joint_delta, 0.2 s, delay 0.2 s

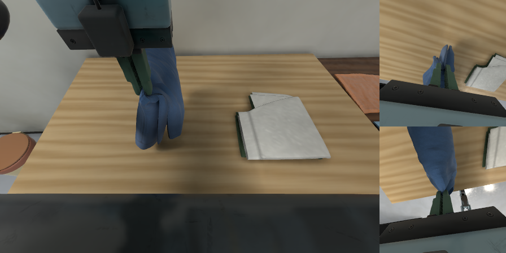R joints 150 1 -85 91 119 -94 90, 377 77 1089, 0 0 -100, 4 -100 0, 4. L joints 139 9 -87 53 102 -106 -131, 610 85 1084, -1 0 -100, 4 -100 0, 10. Torso joints 364. Base. Head 0 58. Camera 198 1 1250, 53 0 -85, 0 -100 0

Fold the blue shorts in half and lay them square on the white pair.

R500502500501500500500496 L500497500496500499498495 B501449500 E500499
